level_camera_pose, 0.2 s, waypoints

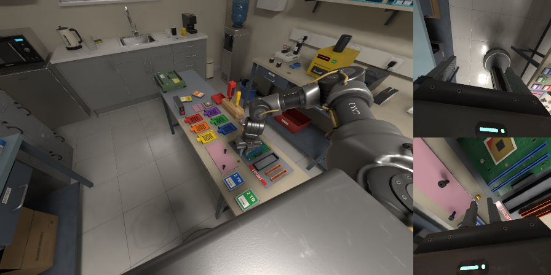R 199 624 415, 0 100 1, 100 0 9, 23. L -549 267 155, 0 100 0, 92 0 39, 110. Base. Camera 705, 0 77 64, 100 0 0
R550656354500600501600500509023 L363567289500600500592500539110 B500500500

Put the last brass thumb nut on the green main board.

R549657354499600502596501472023 L362567289
